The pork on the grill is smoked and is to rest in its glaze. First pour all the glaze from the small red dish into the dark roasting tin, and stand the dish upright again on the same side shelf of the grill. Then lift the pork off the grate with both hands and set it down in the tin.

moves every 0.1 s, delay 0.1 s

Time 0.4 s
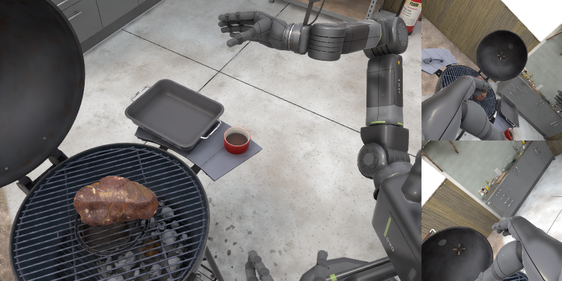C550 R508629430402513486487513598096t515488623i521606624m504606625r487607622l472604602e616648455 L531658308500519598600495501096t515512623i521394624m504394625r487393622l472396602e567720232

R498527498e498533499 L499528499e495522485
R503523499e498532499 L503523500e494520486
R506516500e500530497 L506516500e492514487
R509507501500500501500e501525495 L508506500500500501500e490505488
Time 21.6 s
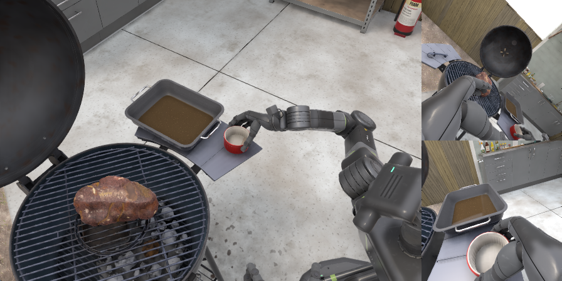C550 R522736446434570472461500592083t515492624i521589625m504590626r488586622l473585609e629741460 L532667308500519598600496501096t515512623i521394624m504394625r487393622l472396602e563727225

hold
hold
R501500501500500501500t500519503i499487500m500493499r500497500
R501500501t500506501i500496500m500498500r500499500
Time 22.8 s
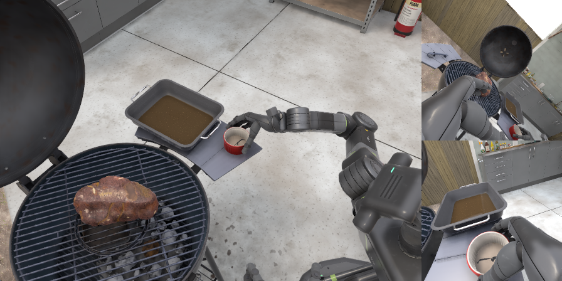C550 R522737447434570472461500592096t515481620i521606624m504606625r488603622l473598605e630741459 L532667308500519598600496501096t515512623i521394624m504394625r487393622l472396602e563727225

R508476502t500499498m500505498r500508498
R510466503t503505502r500504499l499506496e490495505
R509454503t502507504l499506496e481490510
R505446501499499501500t501505503l499504498e471482513
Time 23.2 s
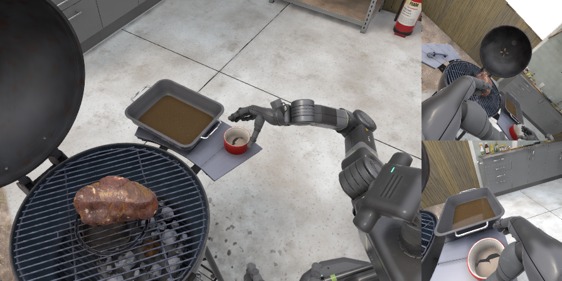C550 R525725448433569472461500592096t517481619i521610622m504611623r488611620l473606601e626739461 L532666308500519598600496501096t515512623i521394624m504394625r487393622l472396602e563727225

R493447497494497501500l499504498e471470517
R481452492488495503500l499501499
R471466488484494504500t499500500
R467474487482494505500t499500500l500501499
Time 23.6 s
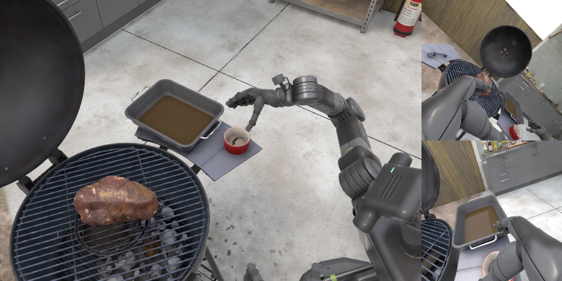C550 R519707445433563460456510589096t516483621i521610622m504611623r488611620l472607601e614728467 L532667308500519598600496501096t515512623i521394624m504394625r487393622l472396602e563727225

R466481486482494505500l499503498
R466483486481493505500
R466484486481494504500
R467485486481494504500l500502499
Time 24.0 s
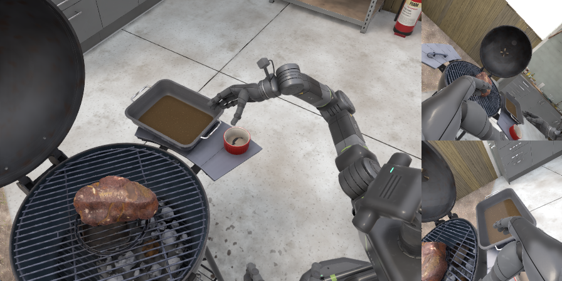C550 R505700440435547440448529580096t515483621i521610622m504611623r488611620l471608600e606723468 L532667308500519598600496501096t515512623i521394624m504394625r487393622l472396602e563727225

R470486485481495503500
R474488486482496503500
R480489489485497502500l500499500
R487493493490498502500
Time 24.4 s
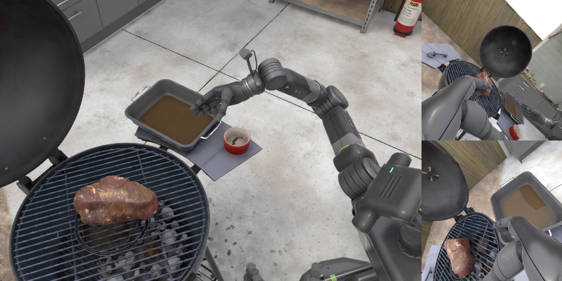C550 R494695434437529427442545568096t515484621i521610622m504611623r488611620l472609599e600718469 L532667308500519598600496501096t515512623i521394624m504394625r487393622l472396602e563727225

R494496496495499501500
hold
R501498499
hold
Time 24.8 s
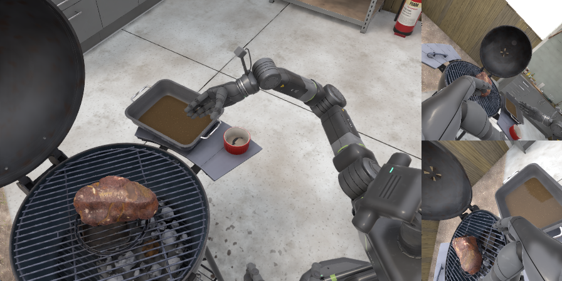C550 R492694433438525426441548565096t515484621i521610622m504611623r488611620l472608599e599718469 L532667308500519598600496501096t515512623i521394624m504394625r487393622l472396602e563727225

hold
R498497498497500500500t500495497i500505496m500505497r500506496l500505497
R494496496493500500500t500490495i500511493m500510493r500510493l500510492
R487494493487499499500t500489494i500511493m500511493r500510493l500509492
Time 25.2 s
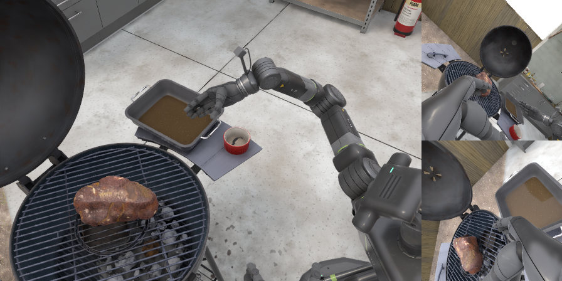C550 R491693432438520424441551562096t515477618i521617618m504617619r488617615l472615595e598717469 L532667308500519598600496501096t515512623i521394624m504394625r487393622l472396602e563727225

R482493491483499499500t503492495i500507495m500507495r500507495
R479491489480499500500t499497497
R479491489479499500500t499499499i500501499
R480492490479499500500l499503497
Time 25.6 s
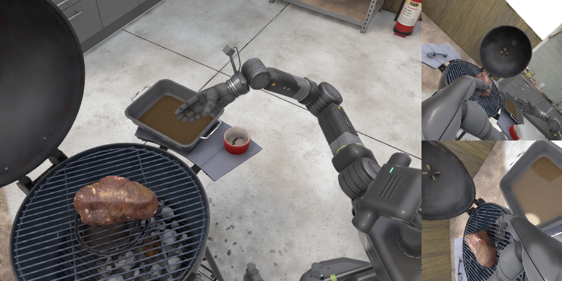C550 R482690428440500420440566545096t515472614i521621614m504622615r488622611l472616594e594714468 L532667308500519598600496501096t515512623i521394624m504394625r487393622l472396602e563727225

R480492490479500499500
R480492491479500499500
R481493490479500499500
R482493491478501500500
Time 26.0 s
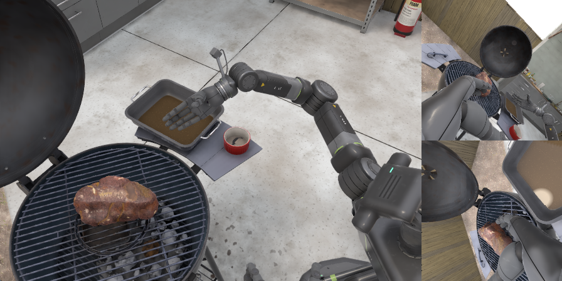C550 R475687425440481422441576527096t515472614i521622614m504622615r488622611l472616593e589712468 L532667308500519598600496501096t515512623i521394624m504394625r487393622l472396602e563727225

R482493490478501500500
R483493491479501500500
R483493491479501500500
R484493492479502500500
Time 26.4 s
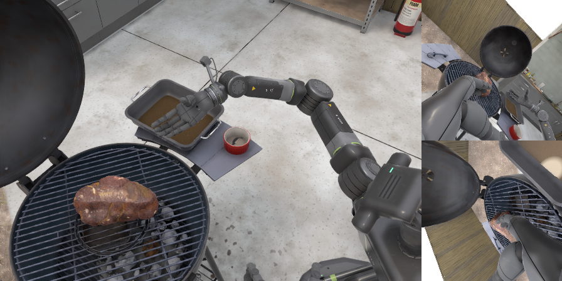C550 R468684423439460432441581505096t515472614i521622614m504622615r488622611l472616593e585710467 L532667308500519598600496501096t515512623i521394624m504394625r487393622l472396602e563727225

R484494491479502500500
R484494491479502501500e487494496
R484494491478502501500e486493496
R485493491479502501500e486494496
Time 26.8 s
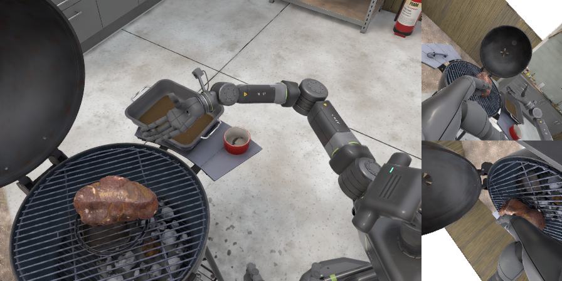C550 R460681420438440450441578480096t515472614i521622614m504622615r488622611l472616593e580708466 L532666308500519598600496501096t515512623i521394624m504394625r487393622l472396602e564727225

R485494490479502500500e484496495
R485494490479503500500
R486494489479503500500
R487496487479504498500
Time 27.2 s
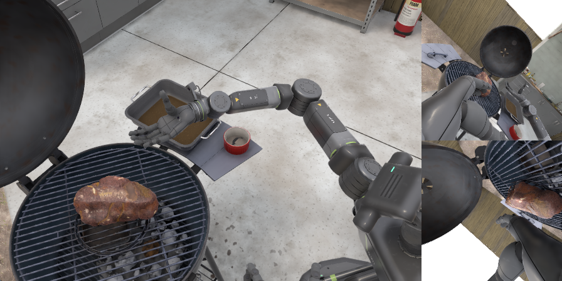C550 R454679417436429471439570462096t515472614i521622614m504622615r488622611l472616593e574708463 L532667308500519598600496501096t515512623i521394624m504394625r487393622l472396602e563727225

R489498486479504496500
R492498484480504493500
R495500484481503490500e488492494
R499499485484503488500
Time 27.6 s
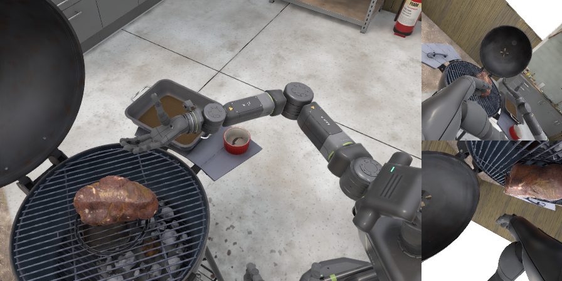C550 R450680412428431494444564447096t515472614i521622614m504622615r488622611l472616593e569707461 L532667308500519598600496501096t515512623i521394624m504394625r487393622l472396602e563727225

R500501486485504486500
R501501489486504485500
R502502490486504483500
R502502492487504483500
